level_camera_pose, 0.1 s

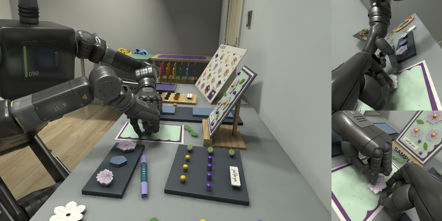R -55 304 674, -1 96 27, 93 -9 35, 4, tips 15 33 124, 16 60 125, 6 44 74, -9 41 66, -22 39 59. L -58 296 714, 7 88 -47, -13 47 87, 0, tips 21 -44 80, 18 -48 125, 6 -44 74, -10 -40 66, -22 -39 60. Base. Camera 325, 1 32 95, 100 -3 0
R486576419499596527593491535004t500500500i500500500m500500500r500500500l500500500 L486574428507588453487547587000t500500500i500500500m500500500r500500500l500500500 B500500500

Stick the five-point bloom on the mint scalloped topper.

Ri498501501 L486575428507588453487548587000r500501501
